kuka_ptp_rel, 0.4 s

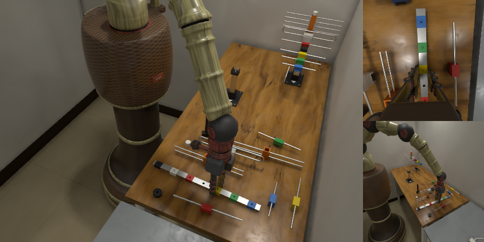R joints 14 49 44 52 0 35 -32, 680 -163 22, 0 0 -100, 31 -95 0, 21. Torso joints 375. Base. Camera 1010 -637 851, -53 51 -68, 69 72 0

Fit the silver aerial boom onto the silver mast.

PTP_REL {A1 0.04, A2 -2.44, A3 0.19, A4 1.55, A5 0.04, A6 0.70, A7 0.42}
GRIP(11.5)
